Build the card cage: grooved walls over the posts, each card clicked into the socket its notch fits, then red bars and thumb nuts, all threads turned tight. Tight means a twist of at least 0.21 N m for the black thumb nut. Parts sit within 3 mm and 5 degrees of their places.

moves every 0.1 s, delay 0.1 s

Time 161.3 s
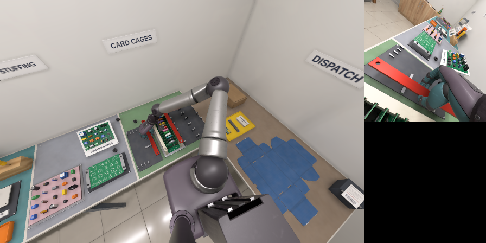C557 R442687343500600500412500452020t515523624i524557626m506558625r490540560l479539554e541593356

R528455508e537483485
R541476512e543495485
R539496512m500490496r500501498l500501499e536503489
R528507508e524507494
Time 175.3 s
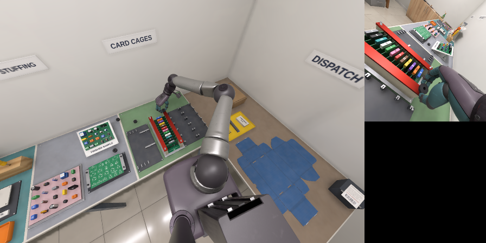C557 R465678392500600500418500443021t514529623i524566625m506565625r490542556l478542551e550603355

hold
R500500498
R499497498t503514497i498491498r500501500
R499500498
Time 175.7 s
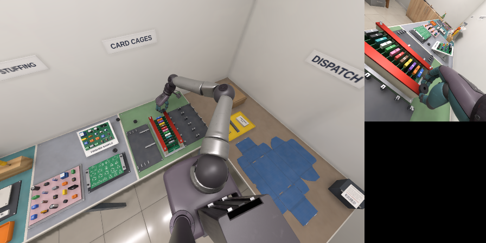C557 R465678392500600500418500443021t514529623i524566625m506565625r490542556l478542551e550603355

R499503498
R500504499
R500504499
hold
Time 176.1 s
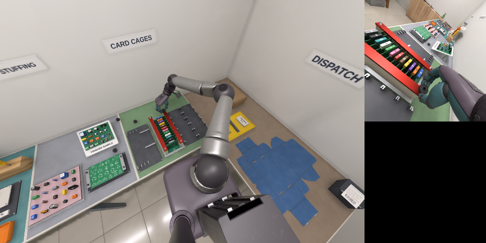C557 R464678392500600500418500443021t515528624i523565625m506564625r490543556l478542551e549603355

hold
R501500499
R501498499t502515496i499492498m500495499
R501500499
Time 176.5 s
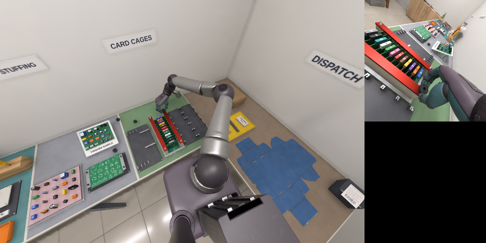C557 R464678392500600500418500443021t515528624i523565625m506564624r490543556l478542551e549603356

R501503499
R501504499
R501504499
hold
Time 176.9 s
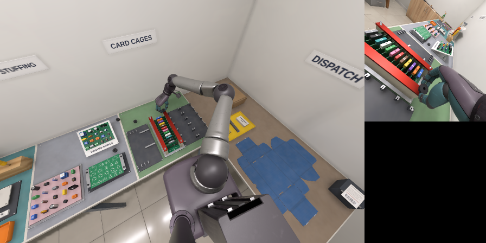C557 R465678392500600500418500443021t515529624i523566625m506564625r490543556l478542551e550603355

hold
R500500500
R500498500
R499500500
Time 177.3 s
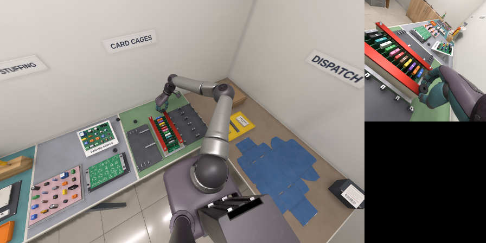C557 R465678392500600500418500443021t515529624i523566625m506564625r490543556l478542551e549603356

R500504500
hold
hold
hold
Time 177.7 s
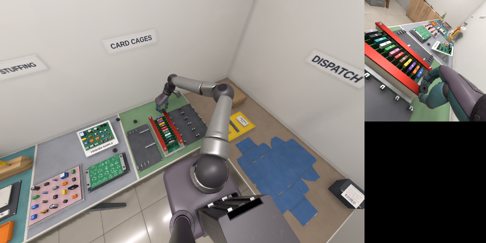C557 R464678392500600500418500443021t515529624i523566625m506564625r490543556l478542551e549603356

R501500499
R502498499
R503500498
R502504498
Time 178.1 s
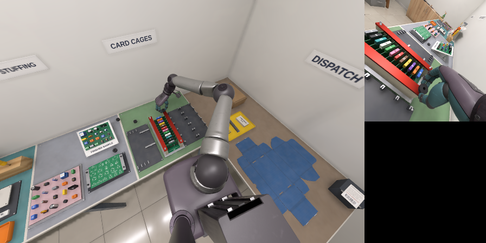C557 R465678392500600500418500443021t515529624i523566625m506564625r490543556l478542551e549603355

hold
hold
hold
R502500500
R503498501
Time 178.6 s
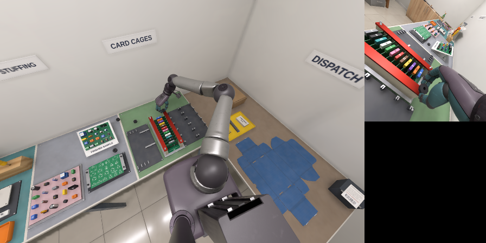C557 R465678392500600500418500443021t515529624i523566625m506564625r490543556l478542551e550603355

R503500501
R502504500
Re500507501
hold
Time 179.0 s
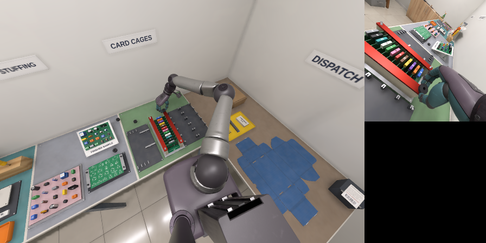C557 R465679392500600500418500443021t515529624i523566625m506565625r490543556l478542551e550603355

hold
hold
R500500500
hold
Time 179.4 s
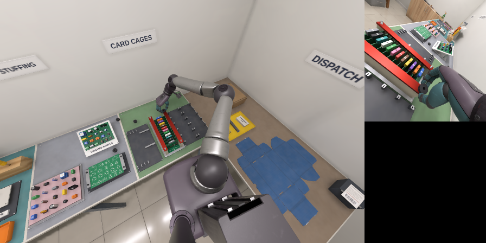C557 R465679392500600500418500443021t515529624i523566625m506565625r490543556l478542551e550604355

R500501500
R500504500
R500505500500509500500t500514496
R501505500500525500500
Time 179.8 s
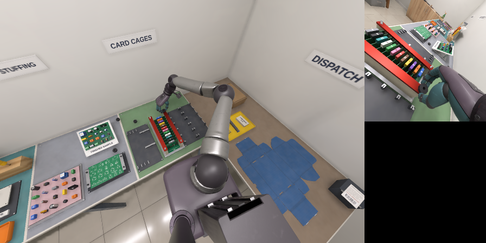C557 R465679392500600500418500443021t516529624i523566625m506564625r490543556l478542551e550604356

R501503500501540500500
R501501500501549500500
R498500499501543501500t500507498i499496499m500498499
R494499498500528501500t501500500i500500501m500499500
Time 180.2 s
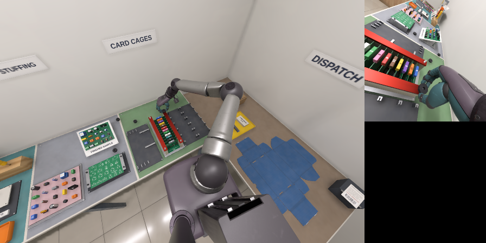C557 R465680393501600500401501487021t516528624i524566625m506564625r490543556l478542551e557595351

R491498498t500498500i500502500m500502500
R489498498t500498500i500505500m500505500
R488498493t500496499i500507499m500509500r500499502l500499501
R488499486i500506500m500508500r500499504l501497503
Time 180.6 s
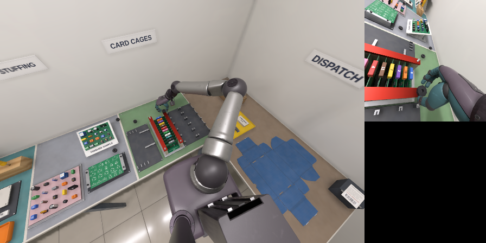C557 R463679392500600500400500499036t515518625i523570625m506568625r490542557l478542551e556591350

R484500483t500502499l500499504
R478500485r500499506l500499503e488498504
R475499494t503510500r500499505l500501504
R475499507t501514499r500499505l501499504
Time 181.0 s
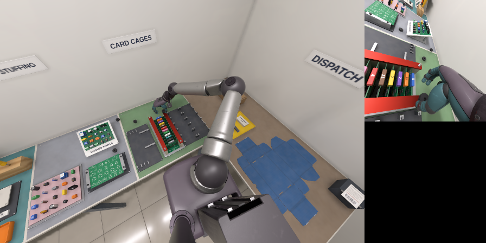C557 R458680388501600500400501499050t516509624i523573625m506573625r490541562l478540555e554590351

R482499518t497517499r500500502l501499504
R496500526t493513499r500500501
R511500522t492507499r500500501
R521499512t498498500
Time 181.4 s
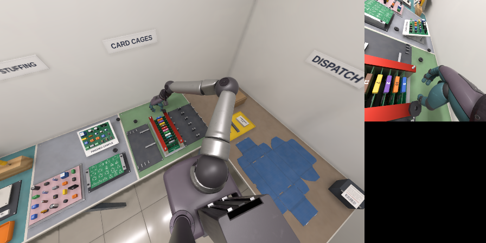C557 R454680394500600500400500499033t515526624i523573625m506573625r490540565l479539559e550592353

R524499499t500495501
R520499488t501494501
R513500479t503491501
R503500475t505492501
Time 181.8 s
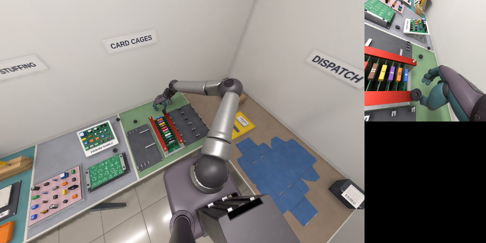C557 R461680394500600500400500499035t510524623i523573625m506573625r490540566l479539560e554593352

R491500475t509495501
R480500481t511502501
R475501493t509507500
R475500507t505512500
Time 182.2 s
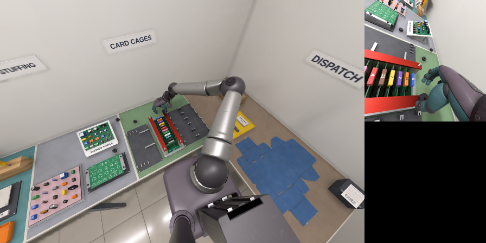C557 R458680388500600500400500499049t518509625i523573625m506573625r490540566l479539560e554590351

R483500518t500514499
R496499525t497512499
R510500522t494507500e504514502
R521500514t493501500
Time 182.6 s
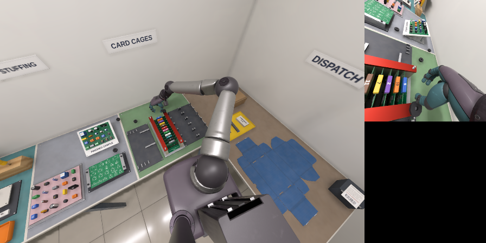C557 R454680394500600500400500499033t523526624i523573625m506573625r490540566l479539560e549592353

R525500501t491497501
R523500489t492493501
R514501479500500500500t496489502
R504501475t501487502
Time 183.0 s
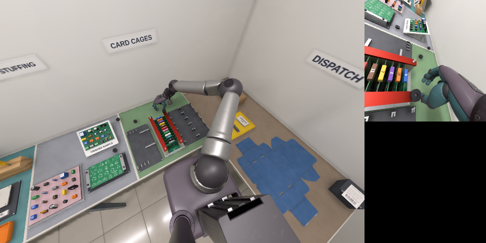C557 R460680394500600500400500499028t509531623i523573625m506573625r490540566l479539560e554593352

R492500475t507487502
R482501480t512493502
R476501490t516502501
R474500503t517511501
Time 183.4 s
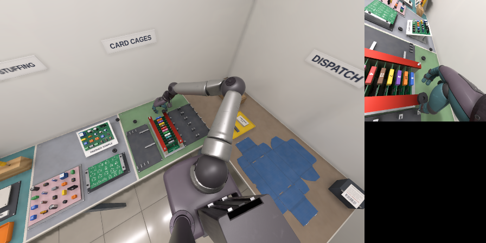C557 R459680389500600500400500499055t506504624i523573625m506573625r490540566l479539560e554590351

R480500515t514520500
R491500523t504526499
R506500523t498527499
R519500517t491518499
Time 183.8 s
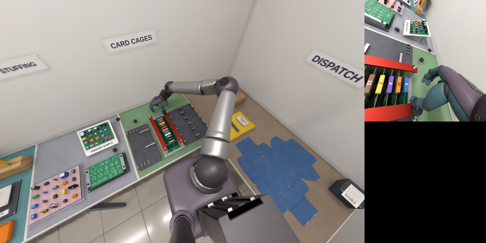C557 R454680393501600499400501500039t532519623i523573625m506573625r490540566l479539560e549592354

R525500503t492507500
R523500489t491499501
R515500480t489491502e517495493
R506501476t490482504
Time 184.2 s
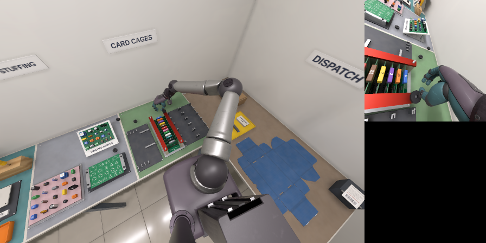C557 R460680394500600500400500500015t519543619i523573625m506573625r490540566l479539560e554593352

R496501476t494475506
R486501480t498470506
R479503492t501468505
R475503508t503469503
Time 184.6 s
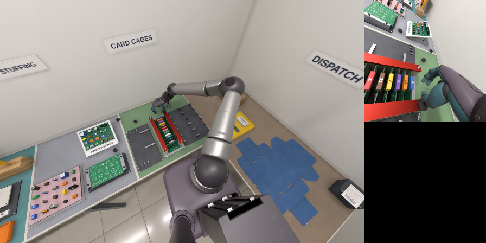C557 R456680387500600500400500499032t512526623i523573625m506573625r490540566l479539560e553590352

R483502523t502477501
R499501531t500485500
R516501528t495491500
R530501515t493492500
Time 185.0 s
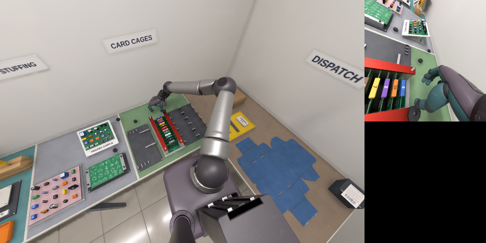C557 R453680395500600500400500499044t517514624i523573625m506573625r490540566l479539560e549594354

R533501498t495493500
R526500485t499498500
R516499483t501510500
R508500488t502512500
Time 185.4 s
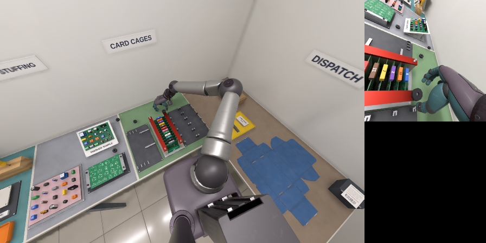C557 R460681394500600500400500499051t512508625i523573625m506573625r490540566l479539560e554593352

Rt502510500
R501499497t503508500
Rt503507499
Rt504507499
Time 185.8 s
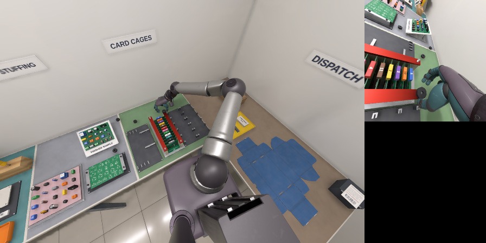C557 R462681392500600500400500499042t512516625i523573625m506573625r490540566l479539560e556592351

Rt504508499
Rt505508499
R495498492t505509499
R491498485
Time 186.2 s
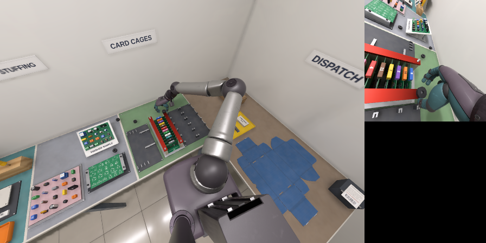C557 R462681392500600500400500499041t513517624i523573625m506573625r490540566l479539560e556592351

R482498481t505510499
R473498482t505512499e485496504
R468498495t503514499
R469499512t499511499
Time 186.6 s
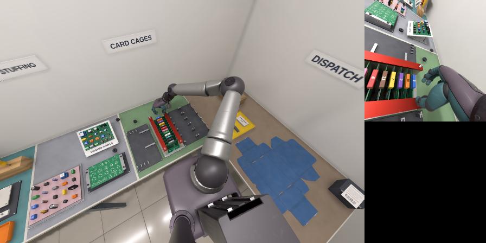C557 R457680387500600500400500499037t519522624i523573625m506573625r490540566l479539560e554590351

R484499525t497500500
R502499530t496494500
R518499522t497493500
R528499509
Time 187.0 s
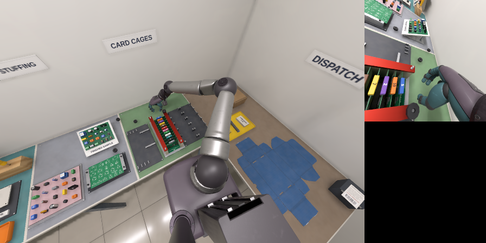C557 R453680395500600500400500499035t516524624i523573625m506573625r490540566l479539560e548593354

R527500494
R522499484t500499501
R512500477t502496501
R502500473
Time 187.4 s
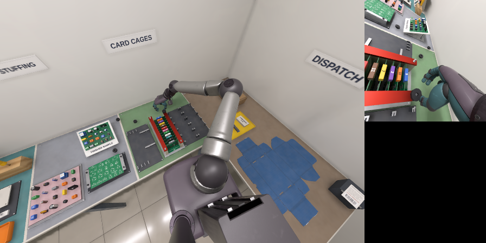C557 R461680394500600501400500499036t509523623i523573625m506573625r490540566l479539560e554593352

R488500474t510498501
R476500478t512503501
R468500492t511509500
R468500510t505513499
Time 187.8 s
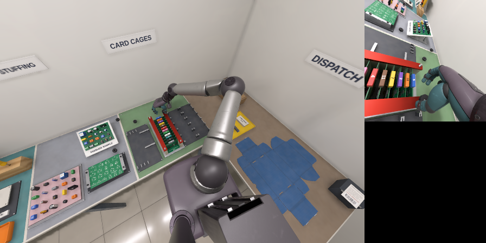C557 R457680387500600500400500499048t518511625i523573625m506573625r490540566l479539560e554590351

R482500525t501511499
R501500531t497503500
R518499522t495499500e509514501
R528498509e520507496
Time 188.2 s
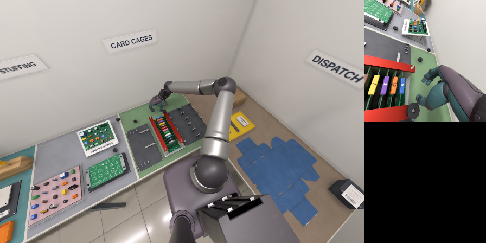C557 R453681395500600500400500499036t519522624i523573625m506573625r490540566l479539560e548593354

R528499494e525500492
R522499484
R512500477t502496501
R501500473t505495501
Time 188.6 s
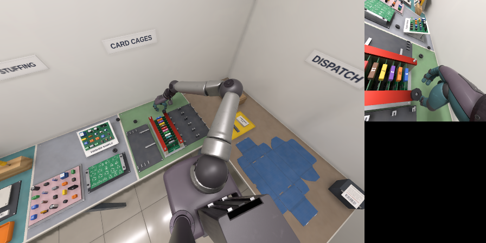C557 R461680394500600500400500499036t509523623i523573625m506573625r490540566l479539560e554594352

R488500474t509498501
R476500478t512503501
R469500492t511509500
R468500510t506514499
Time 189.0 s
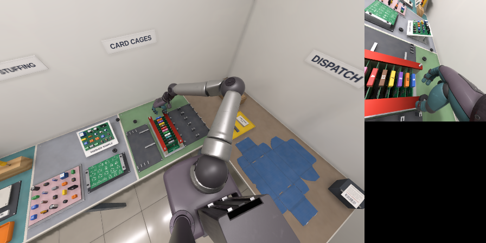C557 R457681388500600500400500499048t517510625i523573625m506573625r490540566l479539560e554591351

R481499525t501512499
R500499530t496503500
R518499522t495499500
R528499509
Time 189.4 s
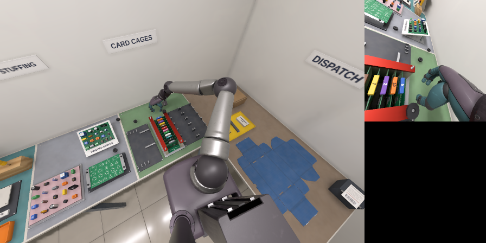C557 R453681395500600500400500499036t518522624i523573625m506573625r490540566l479539560e548593354

R528499494
R522499484
R513500478t501496501
R504500476t505495501e509494495
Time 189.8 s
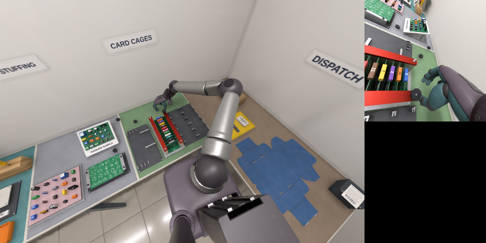C557 R461681394500600500400500499035t509524623i523573625m506573625r490540566l479539560e554593352

R497500475t510496501
R493500477t512501501
R501500484t514505501
R513499494t513510500
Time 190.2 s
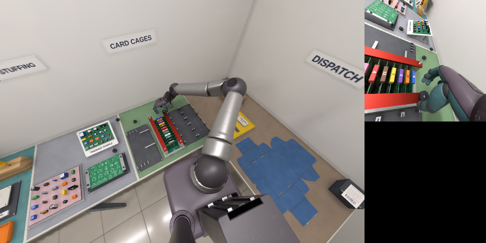C557 R461681387500600500400500499043t517515625i523573625m506573625r490540566l479539560e556591350

R517499516t503506499
R509499535t497502499
R494500533t495500500
R482500518t496500500
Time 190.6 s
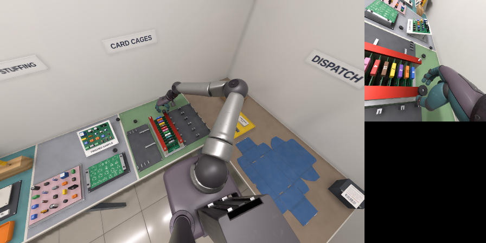C557 R464681394500600500400500499038t518521624i523573625m506573625r490540566l479539560e558592350

R485499495t498500500
R495499480t499500500
R500499472
R498499468
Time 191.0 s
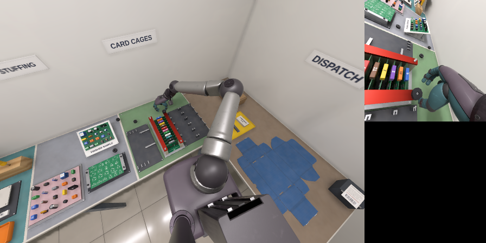C557 R461681393500600501400500499039t506519624i523573625m506573625r490540566l479539560e555592351

R504499474t511502501
R515499484
R516499496t520508501
R509499511t516509500
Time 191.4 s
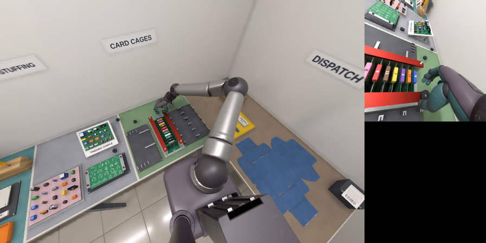C557 R463681387500600500400500498041t512518625i523573625m506573625r490540566l479539560e557590349

R502500515500487500500t503502500
R499501511500468500500t497499500e488539514
R499500504500452500500t495498500e478544517
R501500500500443500500t495498500e464541519
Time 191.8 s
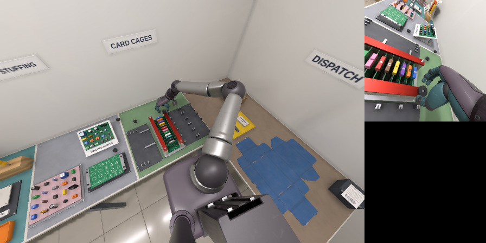C557 R464681392500600500402500479037t518521624i523573625m506573625r490540566l479539560e557596351

R500499499500440500500t498499500
R500499498500440500500
R500499498499453500500
R500498498499471500500
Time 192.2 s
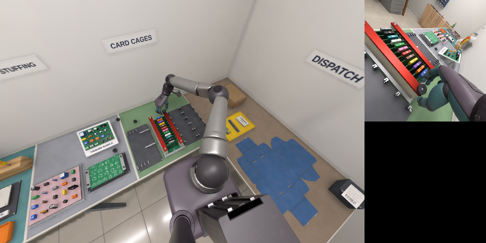C557 R464681392500600501435500424038t515520624i523573625m506573625r490540566l479539560e545607357

hold
R501499499
hold
hold
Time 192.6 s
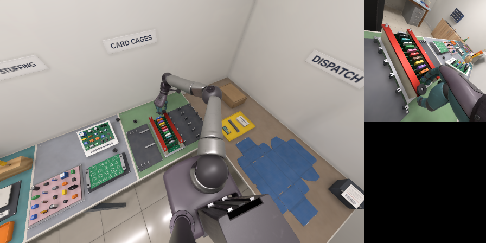C557 R464681392500600500450500414038t515520624i523573625m506573625r490540566l479539560e537608358

R501500499500494500500
R501501499500488500500t500505500i500495500m500496500
R501501499500488500500
Ri500495500m500496500
Rt500504500i500495500m500496500
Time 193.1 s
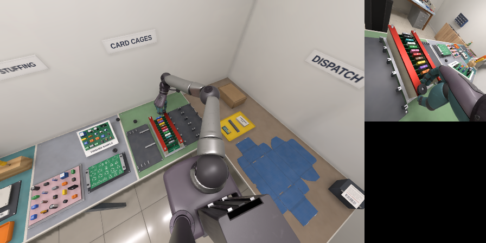C557 R464681392500600500458499409031t515524624i523570625m506571625r490540566l479539560e534609359

Rt500504500i500495500m500496500
Rt500499500i500495500m500496500
Ri500500499m500496500
Ri500501500m500496501
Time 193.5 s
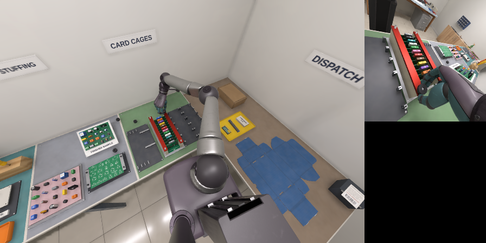C557 R465681392500600500460500408026t515524624i524566626m506565625r490540566l479539560e533609359

Rm500496501
Rm500498500
Rt501513497i499494498m500495497r500500499l500500499
Rt502522494i499489497m499491495r500500497l501500497
R501499500501502500500t502519495i499491497
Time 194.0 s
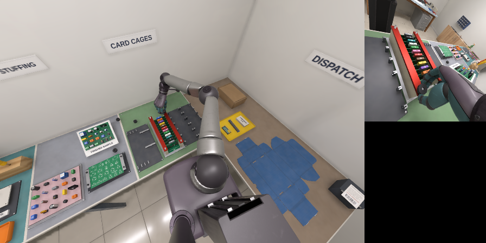C557 R465681392500600500460500408021t514527624i524565625m506562625r490540565l479539558e533609359

R501499499501514500500t503520494i499490497m499490496r500500497l501501497
R501499499501527500500t503523492i498488496m500489495r500500497l501500497e530497496
R501499499500538500500t504525491i498487496m500489495l500500498
R501499499500543500500t506528489i497485495m500488494r500500497l500500498
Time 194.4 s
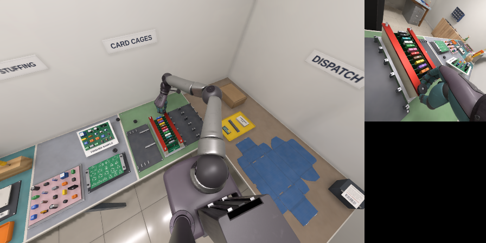C557 R465681392500600501445501417019t511529623i525565625m506561624r490540562l479539555e537608358

R500499499500544501500t510530488i496484495m500486494l500500498
R500499499500542501500t512531487i496483494m500486493r500501497l500501498
R501498498500531501500t514530487m499487494r500501497l500501498e529490490
Rt516533486i497482493m498484493
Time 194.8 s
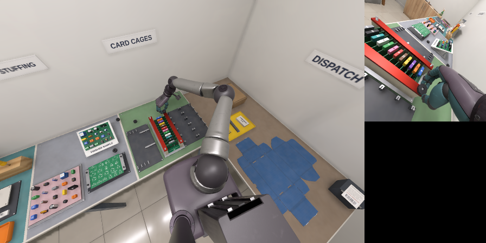C557 R464681392501600500413501451015t507531622i524563625m507559624r490541558l479540553e550604355

hold
Rt518533486i497482493r500501499l500501499
Rt513533486i498483494
hold
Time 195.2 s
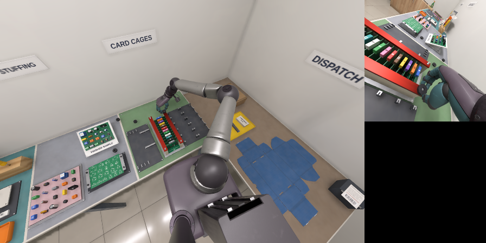C557 R465681392500600500408500460014t505531622i524562625m506558624r490542557l478541551e554604354

R501498498500508500500r499501499
R501499498500521500500
R501498498500533500500
R501498498500540500500t515529488r500501500
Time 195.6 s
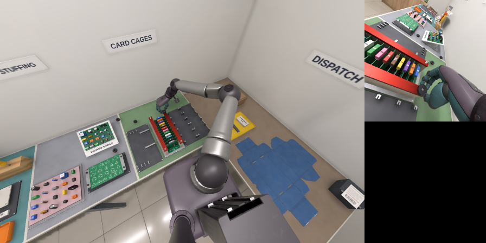C557 R464681392500600500404500472009t503535621i525560625m506558624r490542556l478541551e556602353

R502498497500536500500
Rt516529488i495482494m500485493
R502498497501512500500
Rt517520492i495484494
